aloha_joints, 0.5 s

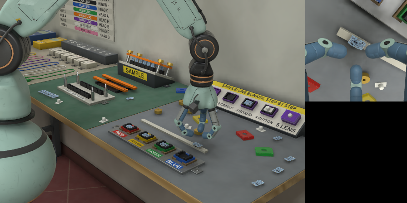R joints 35 33 106 9 34 -134, 375 -282 840, 0 0 -100, -3 100 0, 29, tips 0 -22 133, 20 11 133, -19 11 133. Torso joints 253. Base. Camera -369 -965 1327, 60 71 -36, 76 -65 0
[0.611, 0.575, 1.849, 0.158, 0.600, -2.342, 0.20, 0.000, -0.022, 0.133, 0.020, 0.011, 0.133, -0.019, 0.011, 0.133, 0.253, 0.000, 0.000, 0.000]

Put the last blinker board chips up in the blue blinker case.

[0.630, 0.617, 1.832, 0.170, 0.578, -2.344, 0.20, 0.000, -0.022, 0.133, 0.020, 0.011, 0.133, -0.019, 0.011, 0.133, 0.253, 0.000, 0.000, 0.000]
